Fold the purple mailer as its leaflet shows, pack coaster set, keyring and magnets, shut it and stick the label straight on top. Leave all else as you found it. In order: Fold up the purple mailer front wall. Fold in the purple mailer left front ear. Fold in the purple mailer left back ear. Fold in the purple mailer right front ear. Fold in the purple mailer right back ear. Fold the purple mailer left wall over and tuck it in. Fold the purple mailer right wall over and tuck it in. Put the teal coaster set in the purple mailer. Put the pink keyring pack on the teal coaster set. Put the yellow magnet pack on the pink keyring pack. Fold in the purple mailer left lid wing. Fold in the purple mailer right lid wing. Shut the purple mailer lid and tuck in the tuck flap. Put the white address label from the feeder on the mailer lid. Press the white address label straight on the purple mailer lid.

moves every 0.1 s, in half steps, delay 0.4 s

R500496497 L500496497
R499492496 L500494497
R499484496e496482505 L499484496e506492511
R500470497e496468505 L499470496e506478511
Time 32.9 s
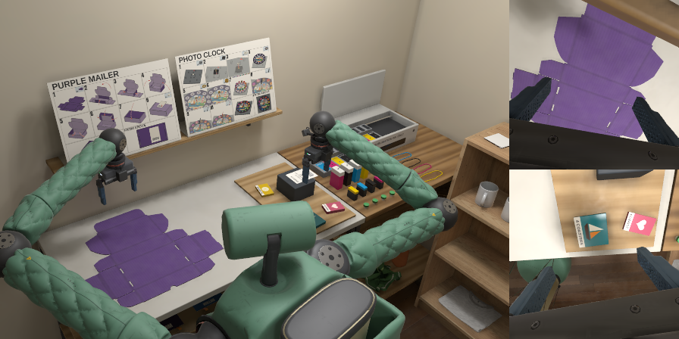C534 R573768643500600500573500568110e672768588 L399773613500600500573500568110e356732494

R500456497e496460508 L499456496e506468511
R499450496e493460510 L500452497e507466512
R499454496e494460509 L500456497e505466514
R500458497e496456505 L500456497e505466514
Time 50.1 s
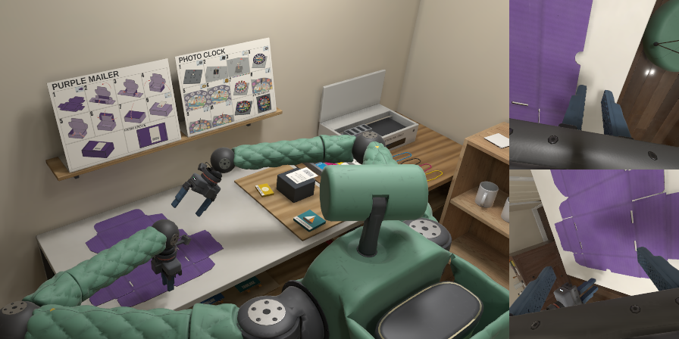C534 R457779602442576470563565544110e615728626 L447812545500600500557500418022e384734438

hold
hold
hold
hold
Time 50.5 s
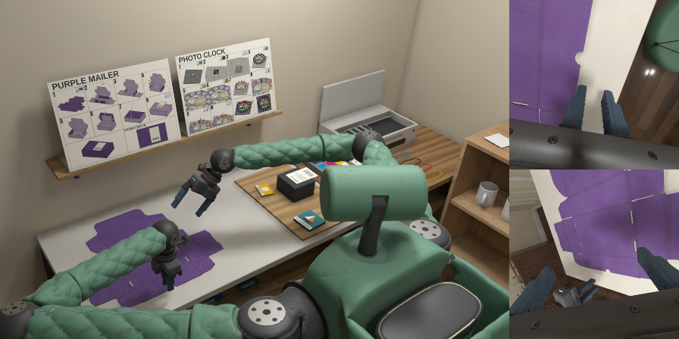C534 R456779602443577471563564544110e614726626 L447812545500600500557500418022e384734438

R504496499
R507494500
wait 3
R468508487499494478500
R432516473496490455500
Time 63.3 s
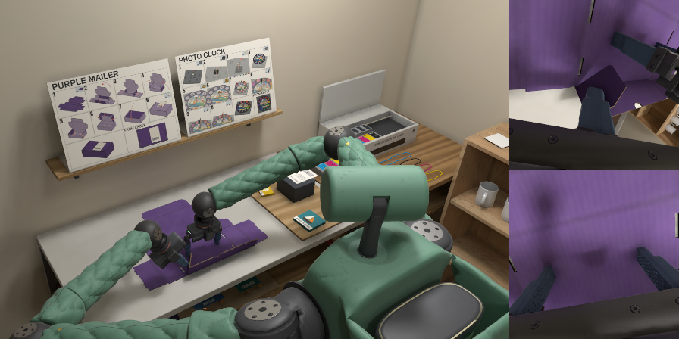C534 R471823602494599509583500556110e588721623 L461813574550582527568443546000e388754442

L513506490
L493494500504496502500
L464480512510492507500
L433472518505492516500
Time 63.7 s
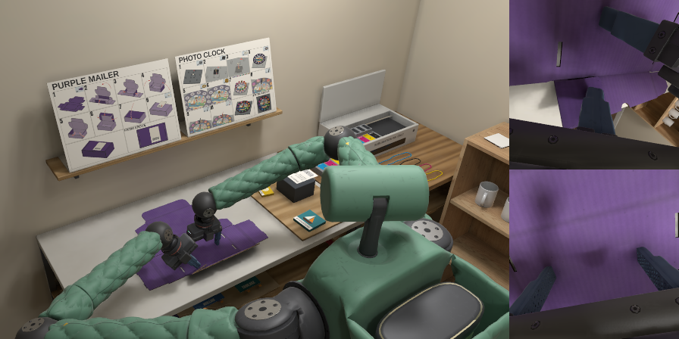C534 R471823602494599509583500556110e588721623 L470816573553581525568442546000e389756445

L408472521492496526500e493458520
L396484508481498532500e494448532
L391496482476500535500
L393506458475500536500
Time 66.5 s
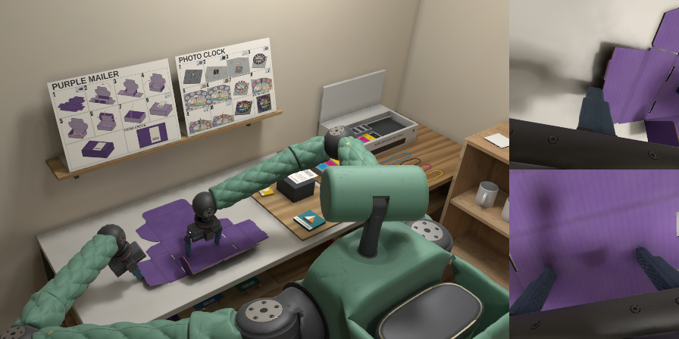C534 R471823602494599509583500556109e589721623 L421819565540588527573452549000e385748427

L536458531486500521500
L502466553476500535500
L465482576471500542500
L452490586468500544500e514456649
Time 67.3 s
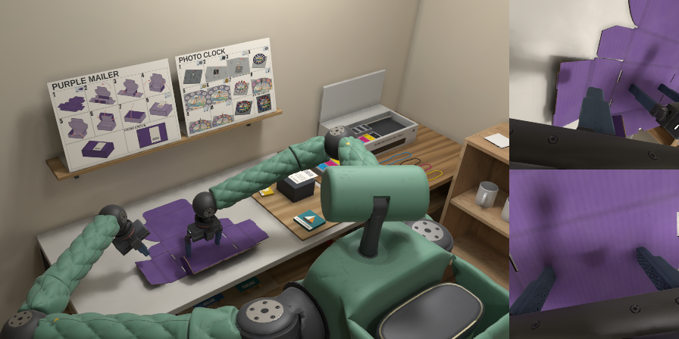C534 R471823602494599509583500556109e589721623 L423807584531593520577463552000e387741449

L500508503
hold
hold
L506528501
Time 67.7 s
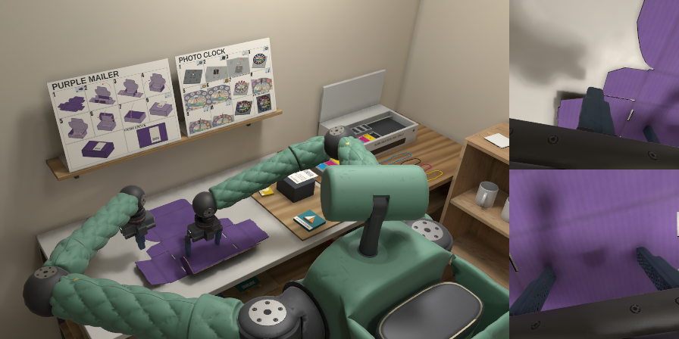C534 R471823602494599509583500556109e588721623 L419814593502600500583499556000e392736470

L511556504500498500500
L511552504e514528525
L509530506
L512512506
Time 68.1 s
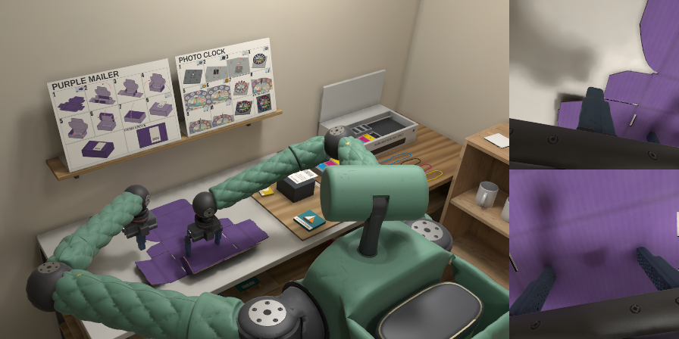C534 R471823602494599509583500556109e589721623 L419816593500600500583500556000e392737471

L515502506502500499500
L515494506509500488500
L511486504520500473500
L511478504529502456500
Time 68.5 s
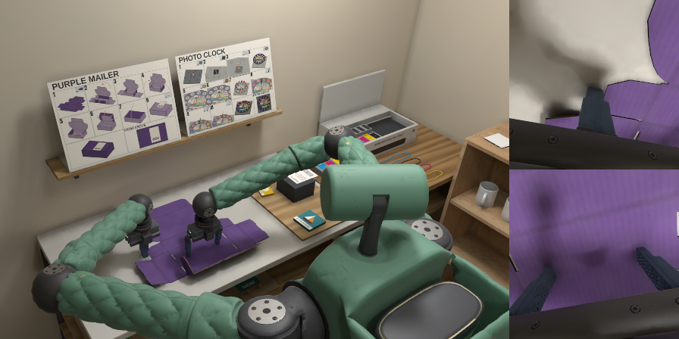C534 R471823602494599509583500556109e589720623 L420824594500600500582500557000e393740473

L512474506538502444500e490560433
L519472508543500440500e495568434
L524470512541500444500e503570448
L532468519525500464500
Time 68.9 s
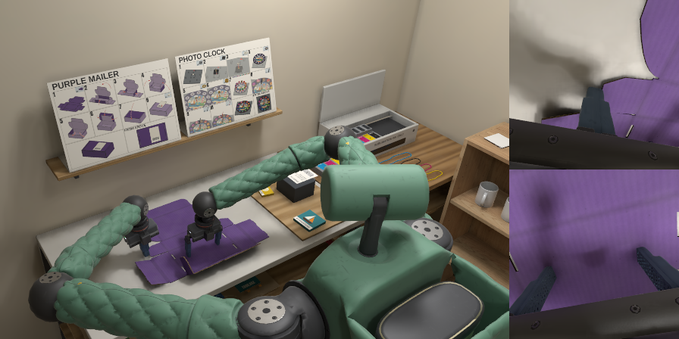C534 R471823602494599509583500556109e589720623 L422822595519597512580477555000e391745464

L541466524
L552472533496500505500
L562484539491500514500
L562508539491500512500
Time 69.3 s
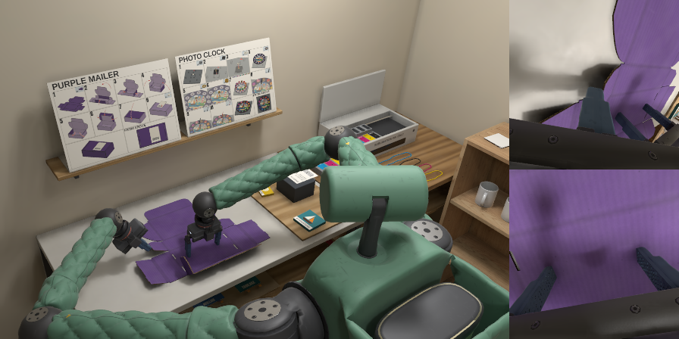C534 R471823602494599509583500556109e589721623 L425816597552578536564437544000e390756452

L555514536
L545524526e519514546
L538530521
L528528517
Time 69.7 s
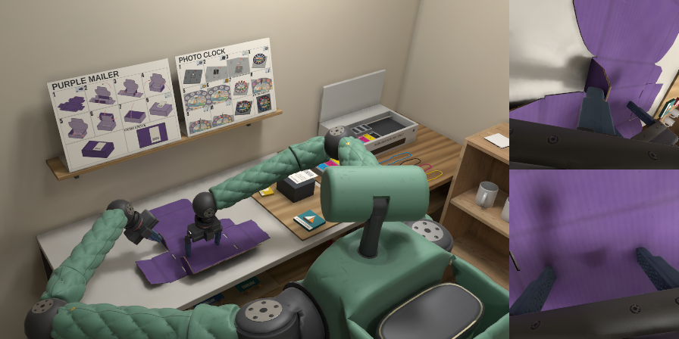C534 R471823602494599509583500556109e589721623 L436812604548582532567442546000e392753462

L518526511
L509514506
L503502500
L487476490
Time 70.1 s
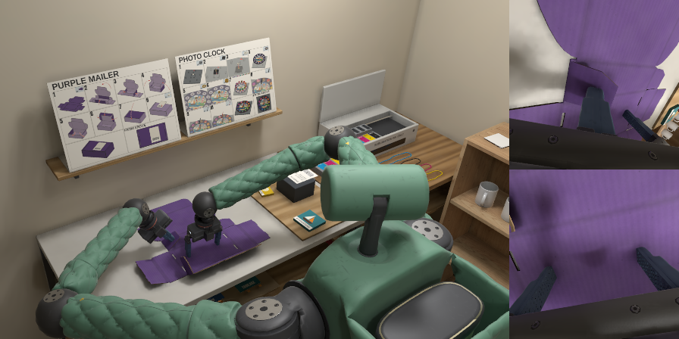C534 R471823602494599509583500556109e588721623 L444819610547582532567443547000e395756468

L474452479500500503511
L463438468492500516500e484448492
L459436458484498529520
L460438460481498534500
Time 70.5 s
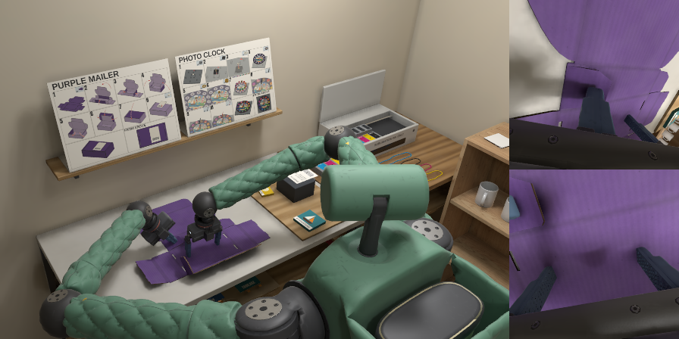C534 R471823602494599509583500556109e588720623 L444819610547582532567443547000e395756468

L465448464481498532500
L479466478487498520500
L492488493496500508500
hold
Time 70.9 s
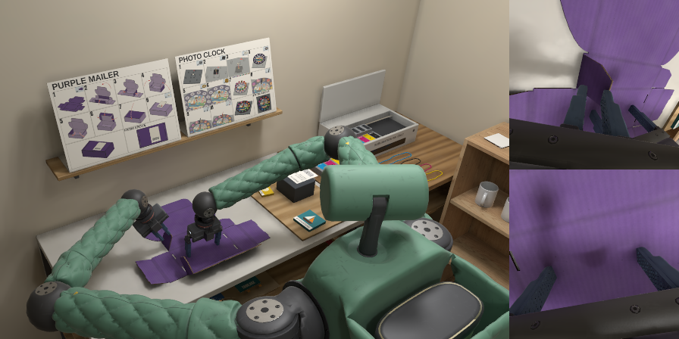C534 R471823602494599509583500556109e589721623 L435806602532591525575459552020e391743465

hold
hold
hold
R505494496
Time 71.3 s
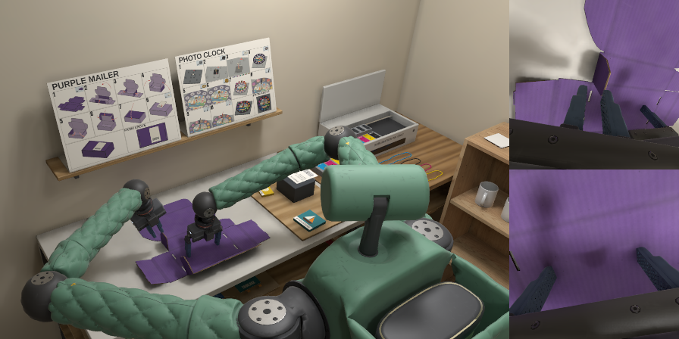C534 R471823602494599509583500556109e589721623 L432803599523595521578469554020e390738465

R510470497502500499476e500488500 L507496500498500501527e505506514
R537442510494500509500e556480511 L532492499498500507500e509494528
R570428523487502520460e617486520 L560488500495500514540e515488546
R593428528484502525460e648498517 L576486501495502516540e518486554
R599438518483502528460e650510507 L576490501493502518540e522490559
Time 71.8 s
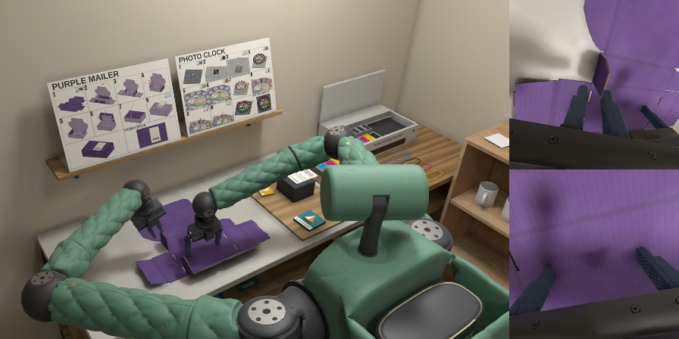C534 R471822602495599509583499556110e589719623 L432803599523595520578469554020e390738465

R599458496485502526476e644518499 L572498503493500518540e524492562
R600478473487500522477e637526490 L572510506493500518528e530494570
R599492458487500520500e632530479 L574536509492500516500e538508577
R602498453488502521481e635530477 L577564512490500517500e547520590
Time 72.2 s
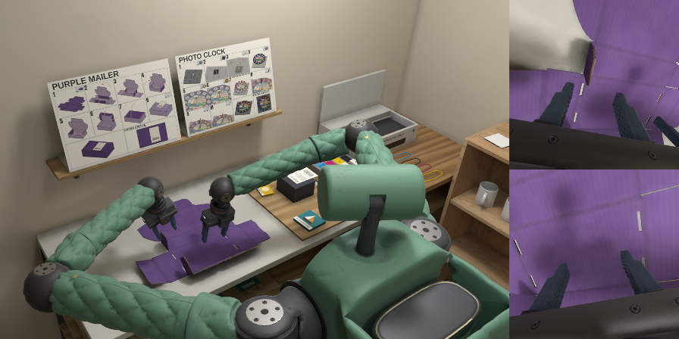C534 R486808606480598500582517554052e621716626 L444801600514597517581478554071e393733473

R599510456488502521500e628534467 L572576516492500516500e532520556
R587526462489500518500e609538466 L559574516494500515500e549536576
R554556479491500514500e560542477 L534556509
R517582500494500509500e508546494 L510540500
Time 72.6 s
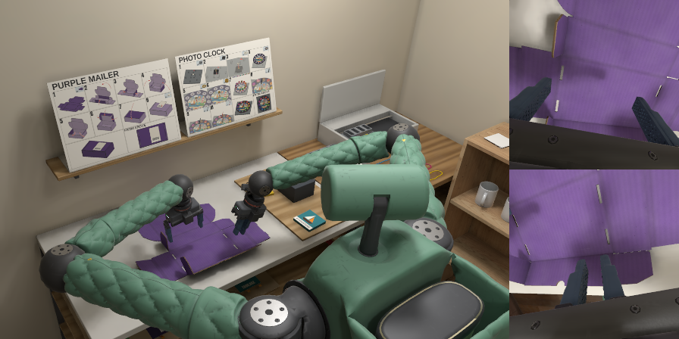C534 R508804600463593491578536551008e653720622 L461807601501599511583493555110e400733488

R479566526 L493526498
R459534546 L495524496
R456496545495496496500 L498518497
R460466537488492494500
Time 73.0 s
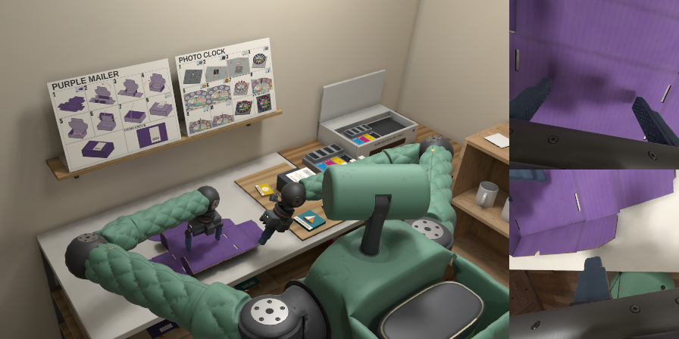C534 R524813594451586485573549548000e669728617 L471821604493599507583502555110e406738497

R450460520485490494500
R441462502483490498500
R437474480483492500500e430512517
R442492463484492502500e438520514
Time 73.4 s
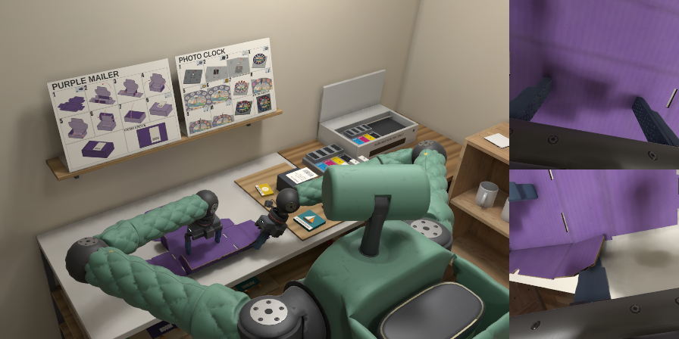C534 R516818603452586481572550547000e661729619 L471823604494599508584500555109e406739497

R456508455488494501500e447526510
R472518453492496499500e458524507
R486522461e464518505
R496520471
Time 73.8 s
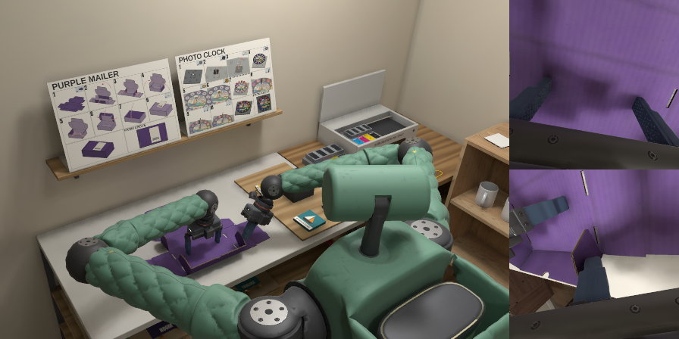C534 R504812602455583467570555546000e648730623 L471823604495600508584500555109e406739497

R500512480
R501502494501500502500
R504482519506504505500
R509466548512510506500
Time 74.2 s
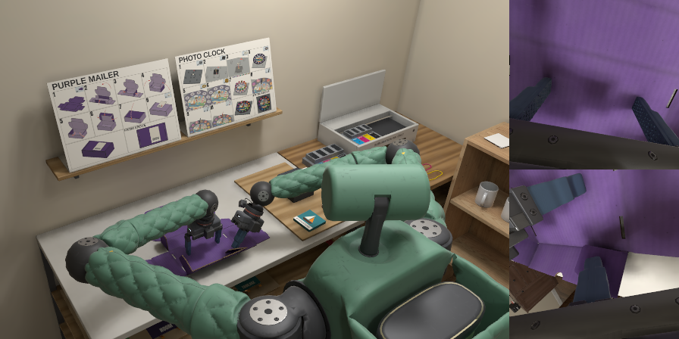C534 R499816594457582462569557545000e643733624 L471823604495600508584500555109e406739497

R510468580517508492500
R512478603520502477500e469456508
R533490608523500468500e466452508
R560502597525500464500e481460504
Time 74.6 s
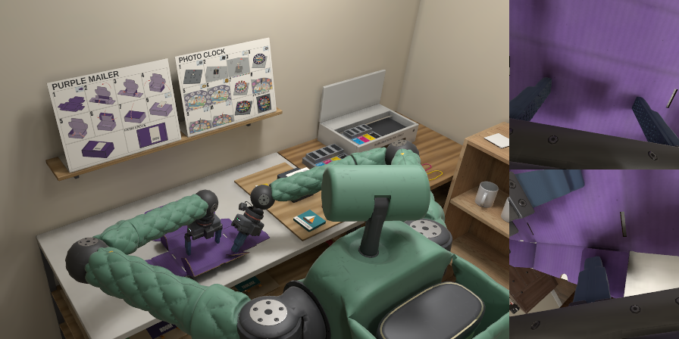C534 R499815596454582465568558545000e646731623 L471823604495600508584500555109e406739497

R582510583525500464500e496462501
R592514573525500464500e497466500
R592516563524500465500e497474500
R581514554520500467500e493482500
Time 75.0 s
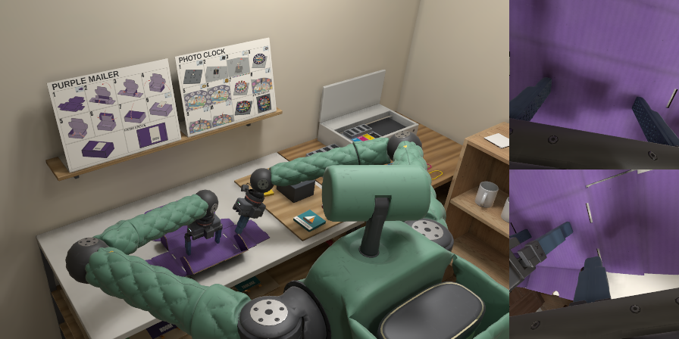C534 R506812618469593480578537551000e644722624 L471823604495600508584500555109e406739497

R550506533513500480500
R517502510506500491500
hold
hold
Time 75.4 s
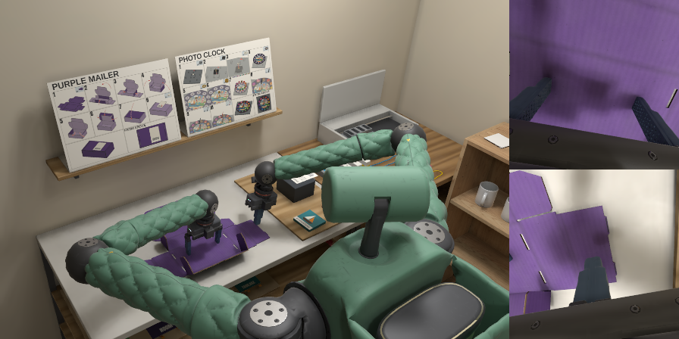C534 R525815633493600496583508555000e646715623 L471823604494600508584500555109e406739497

hold
hold
R498498497
R496498495
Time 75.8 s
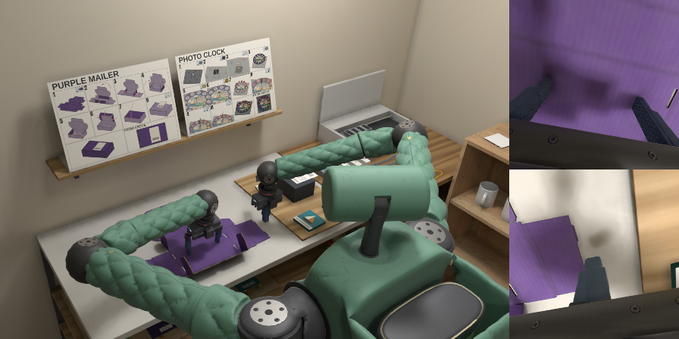C534 R529816636500600500584500555000e646714623 L471823605495600508584500555109e406740497

hold
hold
hold
R498520497
R496540495
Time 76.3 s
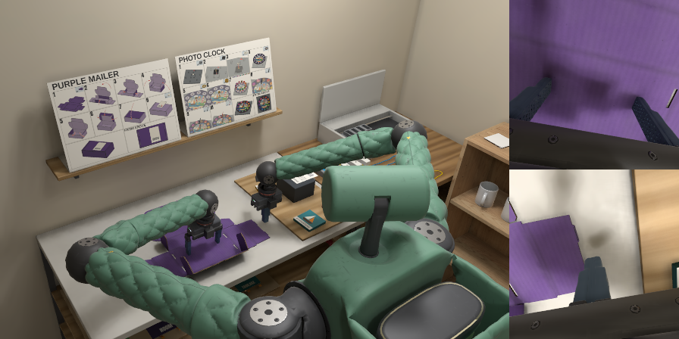C534 R528816636500600500584500555000e646714624 L471823605495600508584500555109e406740497

R495540494
R492524493
R490512493
R488502491500500503500
R487494490491500514500e504512499
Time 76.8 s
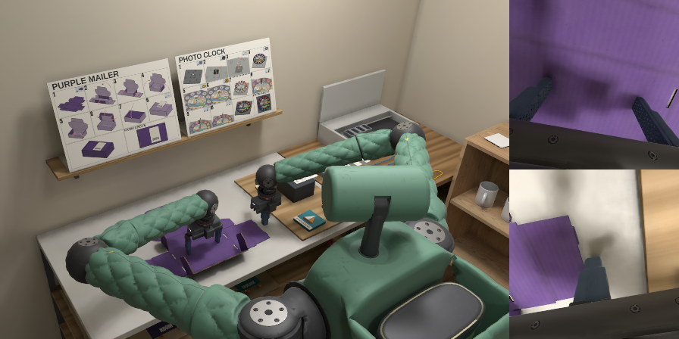C534 R528822635500600500584500555000e644717624 L471823605494600508584500555109e406740497

R491486492480500527500e541524494
R491478492471500544500e571544484
R489474488463500558500e583560478
R482472486460500563500e578572474
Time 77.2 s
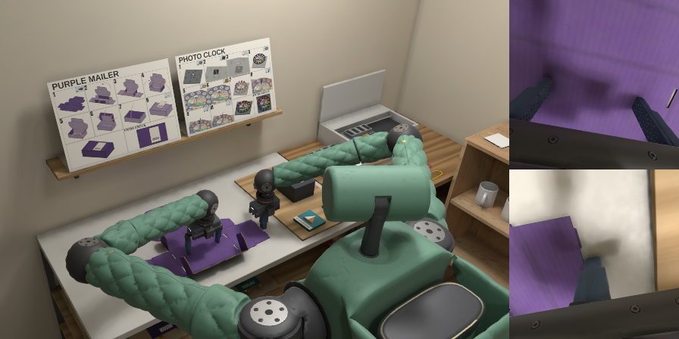C534 R526824634499600499584502555000e644719624 L471823605494600508584500555109e406740497

R477468482460500560500e559574476
R469468478472500543500e525556486
R462468476485500524500e494530499
R462458476502500499500
